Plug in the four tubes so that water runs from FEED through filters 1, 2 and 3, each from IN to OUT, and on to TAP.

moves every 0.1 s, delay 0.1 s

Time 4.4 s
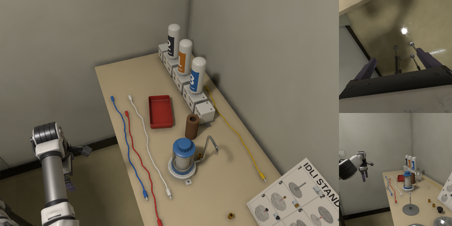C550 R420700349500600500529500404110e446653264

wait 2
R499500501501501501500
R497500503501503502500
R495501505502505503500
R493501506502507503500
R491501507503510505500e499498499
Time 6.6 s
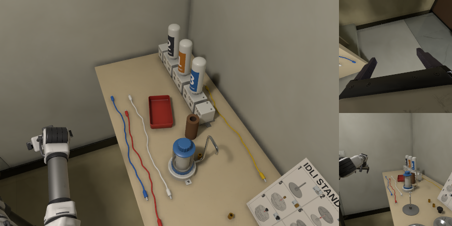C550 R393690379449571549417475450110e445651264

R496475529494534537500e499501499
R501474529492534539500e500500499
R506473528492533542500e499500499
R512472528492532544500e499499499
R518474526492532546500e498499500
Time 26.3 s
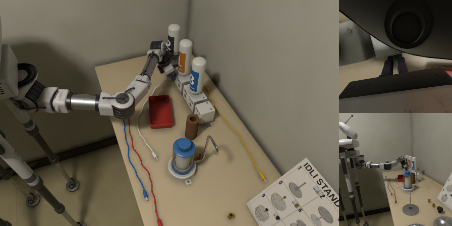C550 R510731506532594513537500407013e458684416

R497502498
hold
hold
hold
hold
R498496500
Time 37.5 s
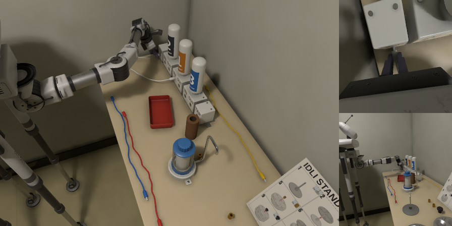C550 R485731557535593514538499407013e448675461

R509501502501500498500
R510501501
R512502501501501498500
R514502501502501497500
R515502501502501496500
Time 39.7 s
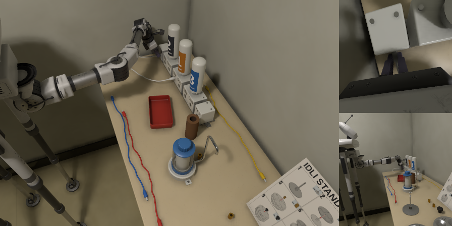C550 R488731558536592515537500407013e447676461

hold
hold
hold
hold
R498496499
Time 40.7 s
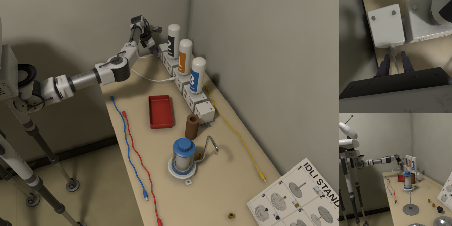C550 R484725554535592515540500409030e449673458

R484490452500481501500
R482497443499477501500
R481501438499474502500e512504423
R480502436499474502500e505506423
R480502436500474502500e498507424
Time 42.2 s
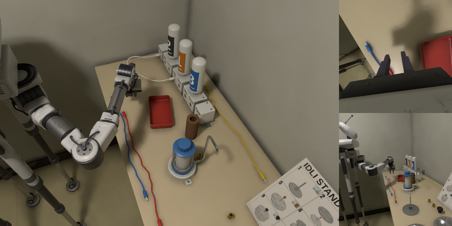C550 R456722463495593537599500514030e436683360

R488500462499483501500e475503478
R494500477499490501500
R497500489499495501500
R499501497
hold
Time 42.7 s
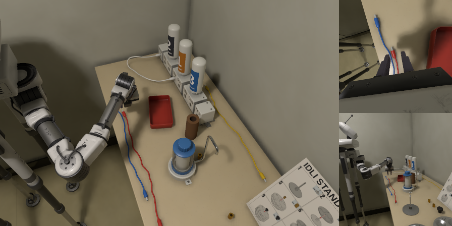C550 R452722449486593534594501534030e425686349

hold
hold
R498504504500499500493
R495510509501498499500
R490518516501496499500
R487523521501495499500
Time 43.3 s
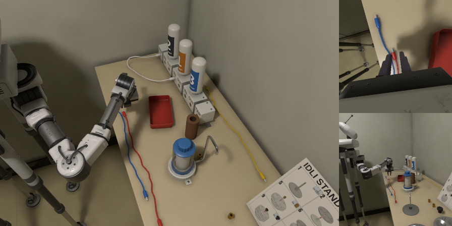C550 R451725451486593535593501536023e425687350

R487527520501495500500
R491526515500496500500e506512507
R495521508e503507504
R498515502500499499500
R499508498
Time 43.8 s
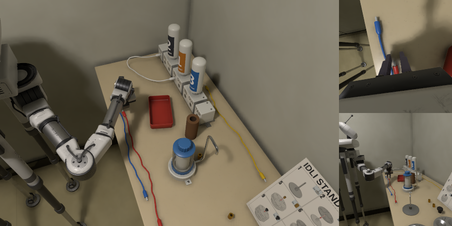C550 R446737459484593534591500542023e429693354

R500503496
R500500492
R501500488
R503500484
R506500483
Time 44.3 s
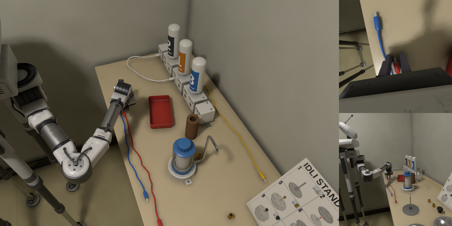C550 R446738455485593534591499542023e426694352

R507501484
R506502487
R504503491
hold
R502503497499501501477
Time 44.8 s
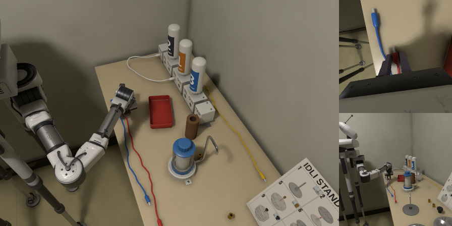C550 R449738449485592535590499543023e421695348

hold
hold
R499503498499500500500
hold
hold
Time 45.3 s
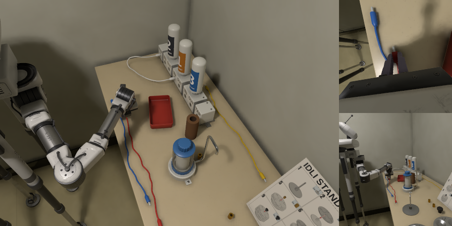C550 R449738449485592535591499542013e420695348

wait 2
R500500500
R501495501499501500500
R508486506499505500500e509489503
R516479511500510500500e514485507
R528474519500516500500e523482515
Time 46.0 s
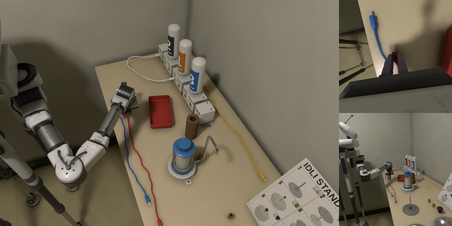C550 R451735450486593535593500538013e422693348

R538472525500522500500e527482519
R545473529500527500500e530480524
R549476530500529499500e530481528
R551480530500529499500e528481528
R551484529500529499500e527482531
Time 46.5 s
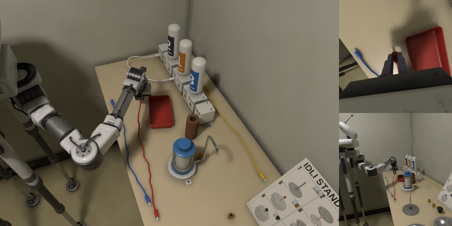C550 R472722463501593537600500496013e435684359

R546490531500530499500e525484532
R538496536500530498500e525484536
R525504544500530498500e525487541
R513509551500530499500
R503513557500530499500
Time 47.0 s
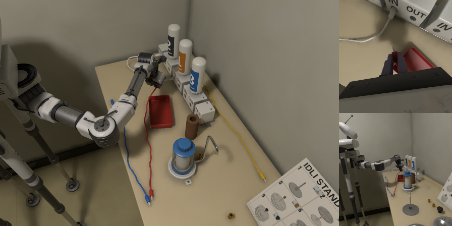C550 R491719482520593532585500447013e448676377

R498517559500530499500e522497562
R497517560500529499500e517497566
R498516557501527499500e513500567
R502515549501522499500e507503561
R507511539500517499500
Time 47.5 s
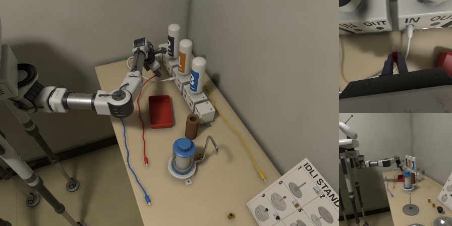C550 R490727512532593519549500413013e458674409

R511510525500510499500
R513505514
R510503505500501500500
R506501502
R503501501
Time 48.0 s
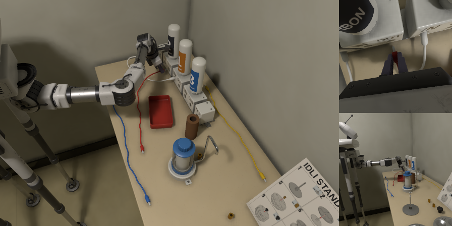C550 R495730522535593514537500407013e458675425

hold
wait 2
R501501501
R502501502501500499500
R504501503
R505500503
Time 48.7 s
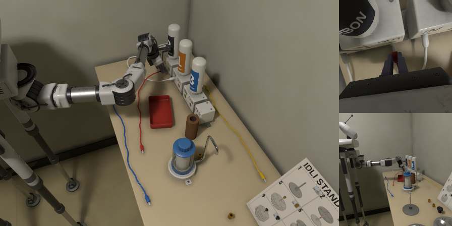C550 R496731522535592514538500407013e458676426

R506500503
R506500503
R506500502
R505500502
R505500502
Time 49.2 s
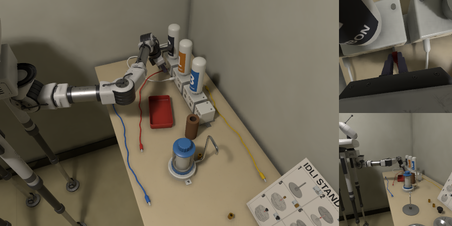C550 R499731524536592515537500407013e458676428

R507500503500500499500
R509500503
R511501503501500498500
R511501502502501497500
R512501502
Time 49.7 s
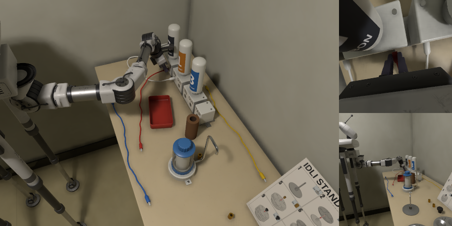C550 R500731524535593514538500407013e458677429

R515502502e500496501
R517502503501501496500e500497502
R519502503
R521502503502501495500
R501502501500500500500
